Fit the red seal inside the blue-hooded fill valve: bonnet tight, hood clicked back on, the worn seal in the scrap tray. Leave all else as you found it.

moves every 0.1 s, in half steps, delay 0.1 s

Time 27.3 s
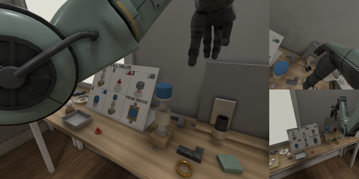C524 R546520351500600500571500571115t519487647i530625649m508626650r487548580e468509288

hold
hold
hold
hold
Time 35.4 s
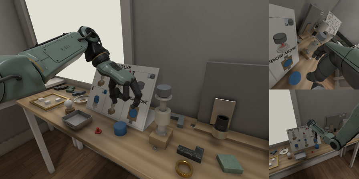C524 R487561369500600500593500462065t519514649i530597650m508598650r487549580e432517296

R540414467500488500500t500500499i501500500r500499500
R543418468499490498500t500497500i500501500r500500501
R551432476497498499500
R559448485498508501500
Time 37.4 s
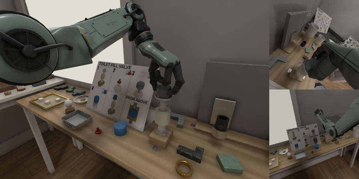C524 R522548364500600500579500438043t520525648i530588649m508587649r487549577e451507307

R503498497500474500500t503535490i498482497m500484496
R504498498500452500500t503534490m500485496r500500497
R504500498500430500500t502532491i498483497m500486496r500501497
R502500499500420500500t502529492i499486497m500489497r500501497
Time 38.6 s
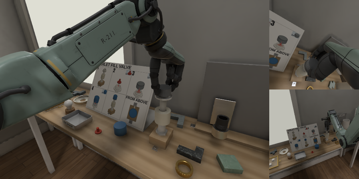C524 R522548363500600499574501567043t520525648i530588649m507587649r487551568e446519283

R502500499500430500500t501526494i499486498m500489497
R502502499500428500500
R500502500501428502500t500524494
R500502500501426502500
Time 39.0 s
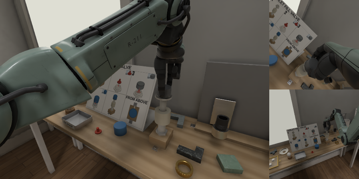C524 R523548363501600499531500595043t520526648i531588650m508587649r487551568e452517282

R502502499501424502500t500522495i498488498m500490498
R502502499501422502500m500491498
R500502500500418500500t501521496
R500502500498418501500t501520496i499489498
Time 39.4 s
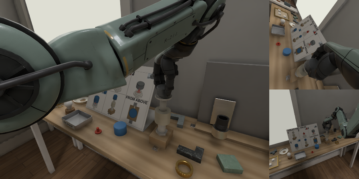C524 R523548363501600500473500596043t520526648i530588650m507587650r487551568e465511287

R500502500498420501500
R500502500499422503500t501519496m501491498
R500502500499428503500t500515497i499492498m501494498
R500502500498442501500t500505499i500497499m500498499
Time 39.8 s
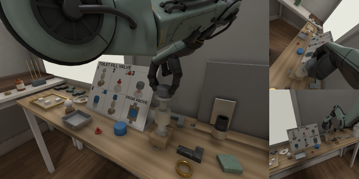C524 R523548363500600500424500565043t519525649i531588650m508587650r487551568e478497296

R499502498500460500500t500499500i500501500m499500500
R497498499500492500500m499500500
R497498499500526500500i500501500m500501500
R499498498500552500500t501500500i500501500m500501500
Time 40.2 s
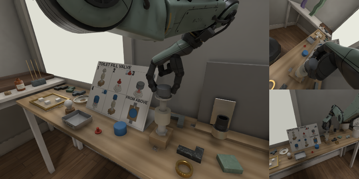C524 R523548363500600500413500550047t519523649i531589650m507588650r487551568e483489302

R499498498500566500500t501498500i500503500m500503500
R498498501500574500500t501496500i500504500m500504500
R500500500500578500500t500497500i500503500m500504500
R500500500500582500500t500498500i500501500m500502500r500499503
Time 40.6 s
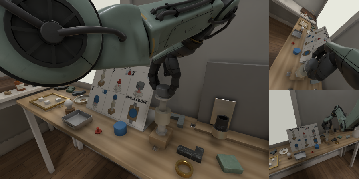C524 R522547363500600500448500586053t520520649i531593650m507592650r487551568e474502293

R500500500502582499500r500498507
R498500501501580497500m501499500r500497508
R498500501499578498500r500498508
R498500501500576500500
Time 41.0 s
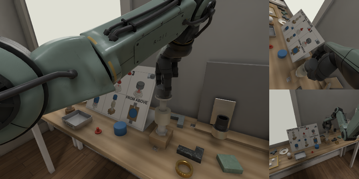C524 R522547363500600499508501600055t519519649i531593650m508593650r487549575e461513285

R501500502501572497500r500500503
R501500502501570497500
R500500500499568498500r500500501
R500500500499568498500
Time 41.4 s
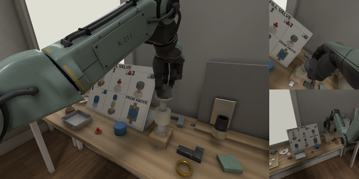C524 R523547363499600500559500581054t519519649i531593650m508593650r487548579e450519282

R501500502499568498500
R499500503499568498500
R498500501497568499500
R500500500497572499500
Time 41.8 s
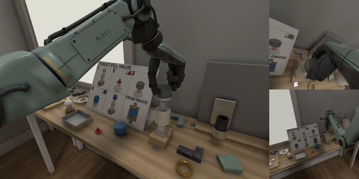C524 R522547363500600501591500541054t519519649i531593650m508593650r487548579e445519284

R501500502497574499500
R499500503498576501500
R499498503498578501500
R501498502497582499500
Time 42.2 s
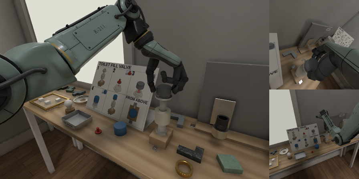C524 R522547363499600501599501485054t519519649i531593650m508593650r487548579e445516293

R501498502497574499500t500503500i500497500m500497500
R499498503498556501500t500505500i500495500m500495500
R500498500498528501500i500495500
R500498500498494501500t500500499i500499500m500500501
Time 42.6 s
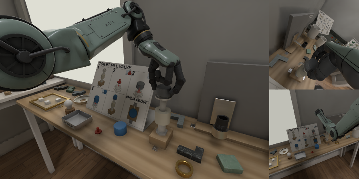C524 R522547363500600501581500441048t519522649i531589650m508589650r487548579e450508305

R499500498498462501500t501508499i500498500m500498499r500500499
R501500497500436500500t501519496i499492498m500492497r500500497
R500500500500422500500t502529493i498486497m499487495r500500496
R500500500500420500500
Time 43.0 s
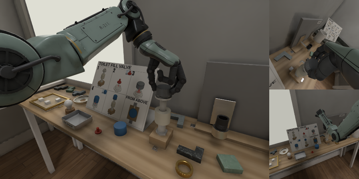C524 R522547363500600500596500471044t520524648i531588650m508587649r487548578e448512300

R502498499502420499500i499486497m500488497r500500497
R501498497502424499500t501525494r500500497
R502500499502426499500t501523495i499487498m500490498r500500497
R500500500502428499500t500521496i499488498m500491498r500501497
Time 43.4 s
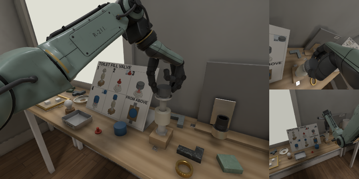C524 R522547363500600499596500529043t520525648i531588650m508587649r487548574e444518288

R500500500502430499500t500518496i499491498m500493498r500501497
R502500499501432502500t500515497i499492498m500493498r500501497
R500500500501432502500t500513498i499493499m500494499r500501497
R500500500503430501500t499512498
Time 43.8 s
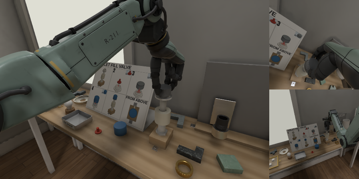C524 R522547363500600499568501573044t520525648i531588650m508587649r487549570e446519282

R500500500501430502500r500501498
R500500500501428502500t500513498r500502499
R500500500501426502500t500512498m500494498
R500502500501424502500
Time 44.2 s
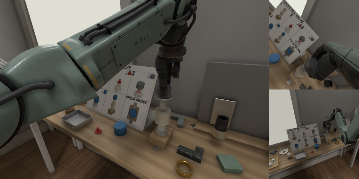C524 R522547363500600500521500598044t519525648i531588650m508587650r487551568e454517283

R500502500501420502500t500511498i499494499m500495499
R500500500501418502500
R500500500499418503500m500495499
R500502500498420501500
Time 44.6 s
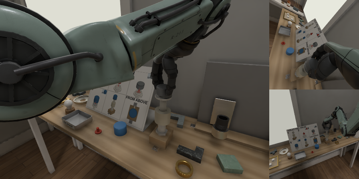C524 R523547363501600500461500592044t519524648i531588650m508587650r487552568e468508288

R500502500500424500500
R499500498499428503500
R500500500498438501500t500504500i500498500m500498500
R500500500498456501500t501500500i500501500m501500500
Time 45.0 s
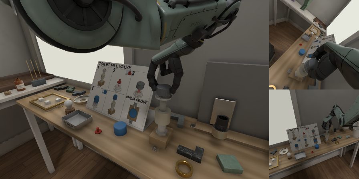C524 R523547363500600500418500557044t518524648i531588650m508587650r487552568e480494299

R499500498500488500500t500499500m500501500
R499500498500520500500i500501500m500501500
R499500498500546500500t500499500i500501500m500501500
R500498500500564500500t501498500i500503500m500502500
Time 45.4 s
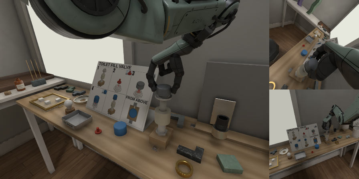C524 R523547363500600500417500556048t518522648i531589650m508589650r487552568e482491301

R500500500500574500500t501497500i500503500m500504500
R500500500500578500500
R500500500500580500500t500499500r500499502
R500500500502582499500r500498506
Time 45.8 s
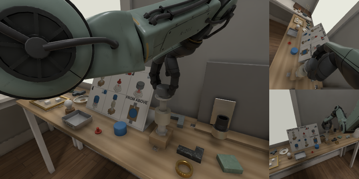C524 R523547363499600499459500591054t519520648i531592650m508593650r487552568e472504291

R498500501501580497500r500497508
R498500501499578498500r500498508
R498500501500576500500r500499506
R498500501501574497500
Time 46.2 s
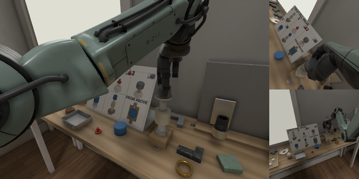C524 R522547363499600499519501598054t519520648i531592650m508593650r487549577e458515284

R500500500501572497500r500500502
R500500500499568498500
R501500502499568498500
R501500502499568498500
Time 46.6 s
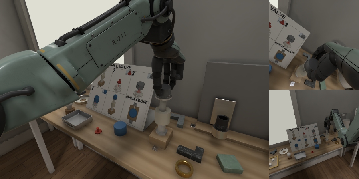C524 R522547363499600500567500574054t519520648i531592650m508593650r487549579e448519282

R501500502499568498500
R498500501497568499500
R498500501497570499500
R501500502497574499500
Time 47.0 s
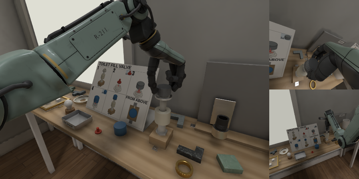C524 R522547363499600501595500531054t519520648i531592650m508593650r487549579e444519285

R501500502497576499500
R501500502497578499500
R501500502498580501500
R501498502498576501500t500502500i500497500m500497500
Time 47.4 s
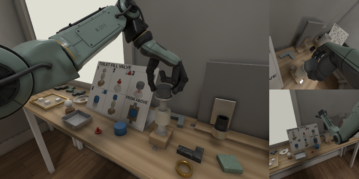C524 R523547363500600501596500473054t519520648i531592650m508593650r487549579e446515296

R500498500497560499500t500505500i500495500m500495500
R498498501497540499500i500495500m500495500
R498498501498518501500t501501500i500499500m500499500
Rt502509499i499497499m500497499r500500499
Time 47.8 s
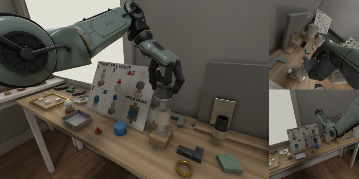C524 R522547363501600501579500438047t518522649i531588650m508589650r487549579e451507306

R501498497498500501500t503520496i499491498m499492497r500500496
Rt503527494i499487497m499488496
R502498499500496500500t502525494i499489498m500490497r500500496
R502498499500482500500i499487498m500489498r500500497
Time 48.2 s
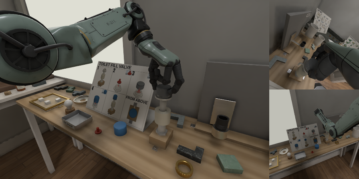C524 R522547363500600500579500438044t519524648i531587650m508587649r487549576e451507307

R502498499500464500500t502523495i499488498m500490498r500500497
R502500499500440500500t502521496i499489498m500491498r500501497
R502500499500424500500t501519496i499491498m500492497r500501497
R500500500500420500500t501516497i499493498m500494498r500501497
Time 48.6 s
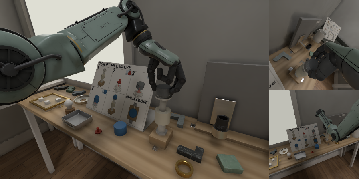C524 R522547363500600499595500468044t519524648i531587650m508587650r487549572e448511301

R500500500503422501500t500514498i499494499m500495499r500501497
R500500500503424501500t500512498m500496499
R500500500502426499500r500501498
R500500500502428499500i499494499r500501499
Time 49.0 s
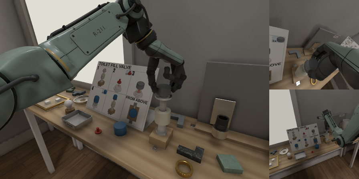C524 R522547363500600499596500526045t519524648i531587650m508587650r487550569e445518289

R500500500501430502500
R500500500501432502500
R500500500503432501500
R500500500503430501500
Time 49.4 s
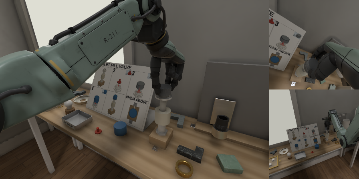C524 R523547363500600499570500571045t519524648i531587650m508587650r487551568e446519283

R500500500501430502500
R500500500501428502500t500514498i499493499m500495499
R500500500501426502500
R500500500501424502500
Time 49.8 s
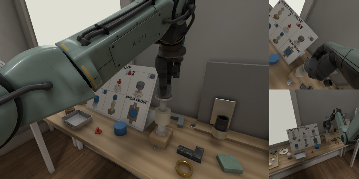C524 R523547363501600500523500597044t519524648i531587650m508587650r487551568e454517283

R498502501499422503500t500513498
R498502501499418503500
R500502500499416503500
R500502500498420501500t500512498i500494499
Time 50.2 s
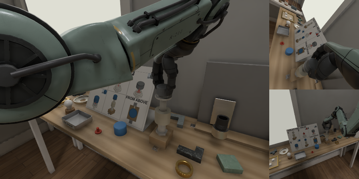C524 R523547363500600500464500593044t518524649i531587650m508588650r487551568e467509288

R499500498500424500500t500511498
R499500498501426502500m500495499
R500502500498436501500t500505499i500497499m500498499
R498500501498452501500t501500500i499500500m500499500
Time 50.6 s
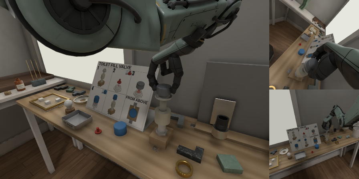C524 R523547363500600501419499558045t517524648i531587650m508588650r487551568e480495298

R497500499498480501500t501499500i500501500m500501500
R499500498500514500500
R500498500499542498500t501500500i500502500m500502500
R500498500500562500500t501499500i500502500m500502500
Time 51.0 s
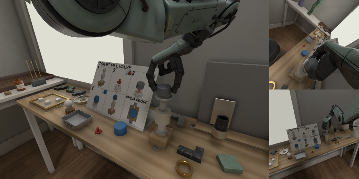C524 R523547363500600500416500554048t518522648i531588650m508589650r487551568e482490301

R500500500500572500500t500497500i500504500m500504500
R500502500500578500500i500503500m500503500
R500500500502582499500t500498500r500499503
R500500500502584499500t501500500r500499506
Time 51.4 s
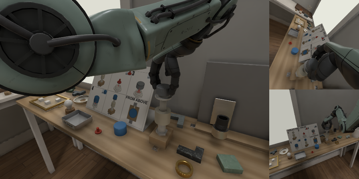C524 R523547363500600499457500590054t518519648i531592650m508593650r487551568e473504292

R499500498502582499500t501500500r500499506
R498500501499580498500r500499507
R498500501499576498500t501500500r500499506
R501500502501572497500r500499505
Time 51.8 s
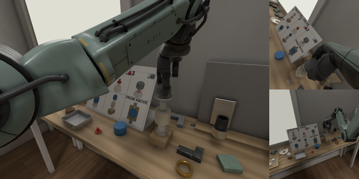C524 R522547363499600499518501598054t519519648i531593650m508593650r487550576e458514284

R500500500499570498500
R500500500499570498500
R501500502499568498500
R499500503499568498500
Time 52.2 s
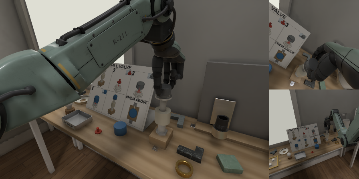C524 R522547363499600500566500575054t519519648i531593650m508593650r487549579e449519282

R499500503499568498500
R500502500499568498500
R500500500497570499500
R501500502497574499500
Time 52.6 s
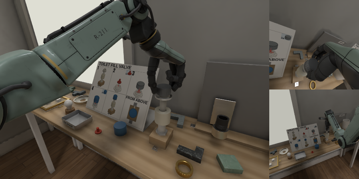C524 R522547363500600501595500532054t519519648i531593650m508593650r487549579e444519285

R501500502497576499500
R501500502498578501500
R499500503498580501500
R498498501498576501500t500502500i500498500m500498500
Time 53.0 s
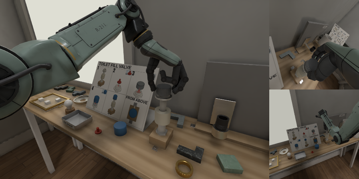C524 R523547363500600501597501474054t519519648i531593650m508593650r487549579e446515295

R500498500496560500500t500505500i500495500m500495500
R500498500496538500500m500495500
R500498500498504501500t500504500i500496500m500495500
R500498500498472501500t501504500i500499500m500499500
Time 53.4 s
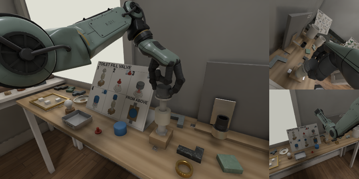C524 R522547363501600500580500441047t519522649i531588650m508589650r487549579e451508306

R499500498500442500500t501515498i499494499m500494498r500500497
R500500500501424502500t502526494i499489498m500489496
R499500498500420500500t501525494r500500496
R501500497500422500500t500524495i499488498m500488497r500500497
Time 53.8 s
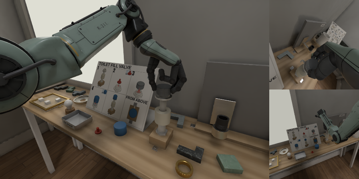C524 R522547363499600500598500482043t521525649i531587650m508588649r487549577e447513298

R502500499502422499500t499519496i499490498m500490497r500500497
R502500499502426499500t499517497m500491498r500500497
R499500498500428500500t499515497i499493499m500493498r500500497
R500500500501430502500t499513498i499494499m500494499r500501497
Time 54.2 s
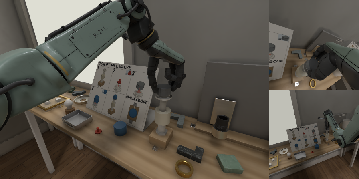C524 R522547363500600499593500538043t520525649i531587650m508588650r487549573e444519287

R502500499503432501500t499511498i499495499r500501497
R501500497503432501500t499510498m500495499r500501497
R499500498500430500500t499509499i499496500r500501497
R500502500500430500500
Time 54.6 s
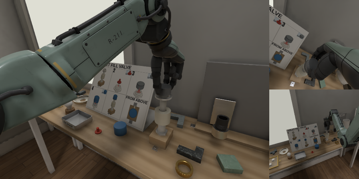C524 R522547363500600500561500579044t520524649i531587650m509588650r487550569e447519282

R502502499501428502500i500495499r500502499
R501502497501426502500
R502502499501424502500t498508499i500496499m500496499
R500502500499420503500m500495499
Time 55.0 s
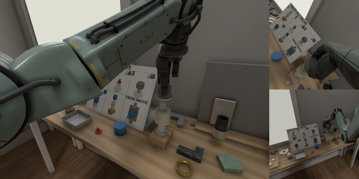C524 R522547363501600500511500599044t520524649i531587650m509588650r487552568e456516283

R500502500499418503500
R502502499499418503500
R502502499499418503500
R500502500501422502500
